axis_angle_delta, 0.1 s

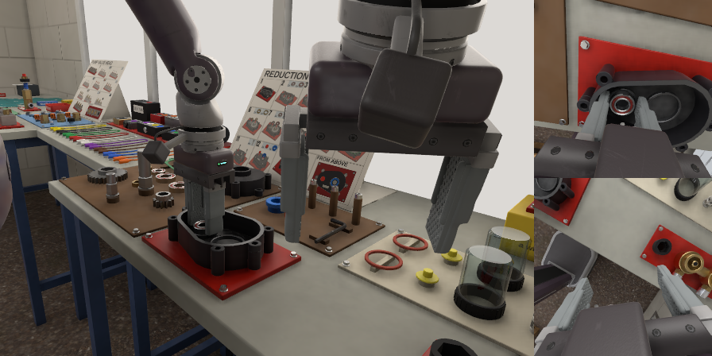R 309 -431 1057, 23 19 -95, 65 -76 0, 94. L 397 -93 917, 1 1 -100, 1 -100 -1, 39. Base. Camera 82 -561 1168, 66 69 -30, 73 -69 3

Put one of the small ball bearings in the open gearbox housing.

right position: 0.0 0.0 0.0
left position: -0.1 0.1 0.7; rotation: -0.76 0.65 0.00 0.7; gripper: 4.9
base: 0.0 0.0 0.0
